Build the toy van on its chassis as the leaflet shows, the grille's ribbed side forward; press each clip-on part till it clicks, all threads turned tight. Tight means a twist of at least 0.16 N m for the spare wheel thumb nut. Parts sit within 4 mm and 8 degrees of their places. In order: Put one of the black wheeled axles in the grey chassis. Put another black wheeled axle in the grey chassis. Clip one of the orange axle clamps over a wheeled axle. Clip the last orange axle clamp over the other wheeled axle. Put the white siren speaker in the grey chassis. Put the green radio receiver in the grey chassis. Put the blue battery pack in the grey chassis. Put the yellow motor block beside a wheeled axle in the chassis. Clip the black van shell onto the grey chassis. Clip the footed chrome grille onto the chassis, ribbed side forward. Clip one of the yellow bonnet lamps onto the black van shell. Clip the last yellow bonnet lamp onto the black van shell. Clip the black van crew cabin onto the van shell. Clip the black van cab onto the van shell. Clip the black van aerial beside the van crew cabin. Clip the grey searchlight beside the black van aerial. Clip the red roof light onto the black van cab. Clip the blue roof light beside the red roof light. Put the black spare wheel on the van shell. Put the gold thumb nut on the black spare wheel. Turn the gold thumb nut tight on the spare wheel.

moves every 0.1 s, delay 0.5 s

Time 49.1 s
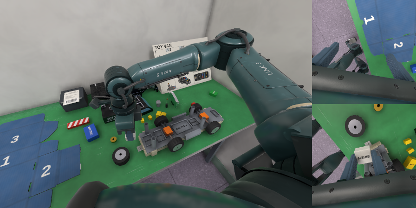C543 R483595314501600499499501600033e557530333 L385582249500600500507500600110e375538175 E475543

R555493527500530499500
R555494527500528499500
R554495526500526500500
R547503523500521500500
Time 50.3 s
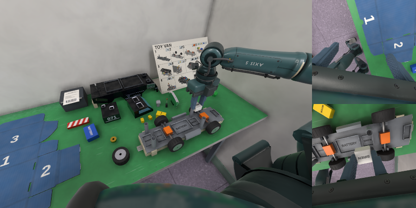C543 R543596344500600498591501542033e608536307 L385582249500600500507500600110e375538175 E475543

hold
hold
hold
hold
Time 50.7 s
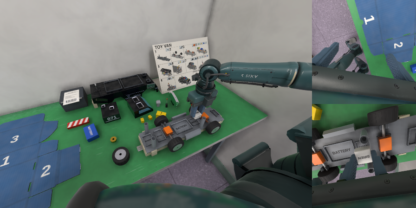C543 R544608345500600498591501543033e607537308 L385582249500600500507500600110e375538175 E475543

hold
R499499499
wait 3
R501508500
R501515499501500500500
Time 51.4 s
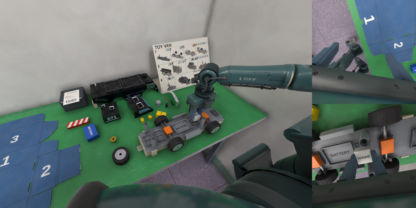C543 R544609345500600498590501543033e607538308 L385582249500600500507500600110e375538175 E475543

R501515499
R500511500
R500510500
R500509500
R500505500
